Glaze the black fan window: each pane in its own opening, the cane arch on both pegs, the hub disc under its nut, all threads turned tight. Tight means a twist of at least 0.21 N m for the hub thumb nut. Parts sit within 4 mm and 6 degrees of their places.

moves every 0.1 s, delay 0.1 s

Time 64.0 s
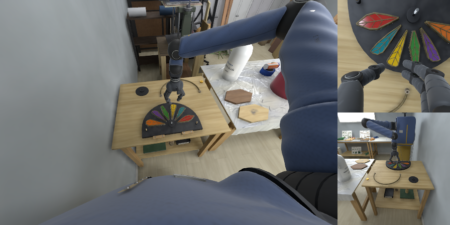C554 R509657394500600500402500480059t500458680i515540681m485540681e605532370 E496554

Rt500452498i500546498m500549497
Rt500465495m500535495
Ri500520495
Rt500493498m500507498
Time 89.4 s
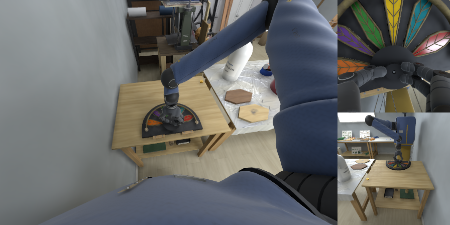C554 R503671354503600500598497481031t500472658i515525660m485526660e588526375 E496554

R500504499
R499504499
R499504499
R499504499
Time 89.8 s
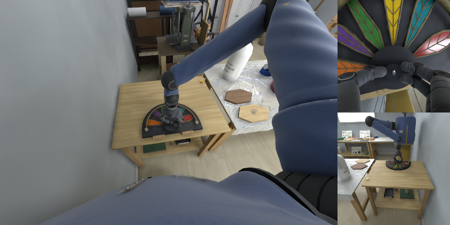C554 R503674354502600500598498481031t500472658i515525660m485526660e588528375 E496554

R499503499
hold
R500499499
hold
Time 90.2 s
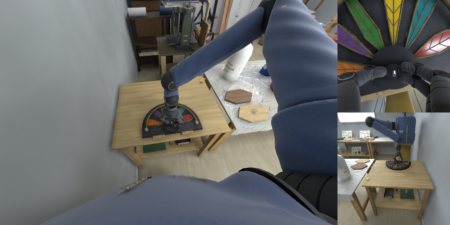C554 R503675354502600500598498481031t500472658i515525660m485526660e588529375 E496554

R499499499
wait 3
Rt500504499i500495498m500496498
Rt500501500i500499500m500499500
Rt500499500i500501500m500501500
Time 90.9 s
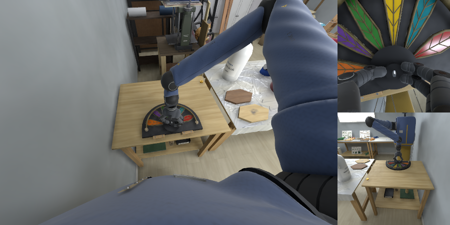C554 R503675354502600500598498481031t500472658i515526660m485526660e588529375 E496554

Rt500497500i500503500m500503500
Rt500496500i500504500m500504500
hold
Rt500497500i500503500
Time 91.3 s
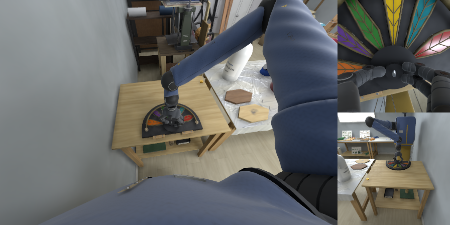C554 R503675354502600500598498481039t500468658i515529660m485530660e588529375 E496554

hold
Rt500498500i500502500
Ri500502500
hold
R500498499
hold
Rt500501501m500501500
